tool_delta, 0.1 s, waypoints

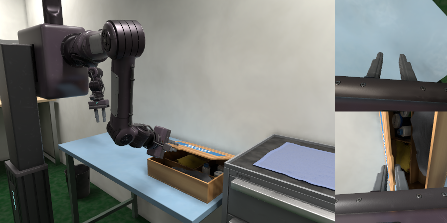R 25 340 906, 62 44 65, -30 90 -32, 14. L -401 350 1389, 10 99 -9, -98 11 15, 31. Base. Camera 523, 0 21 98, 100 0 0

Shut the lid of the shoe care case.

R500548511501501500499 L500501500500500500500 B501500500
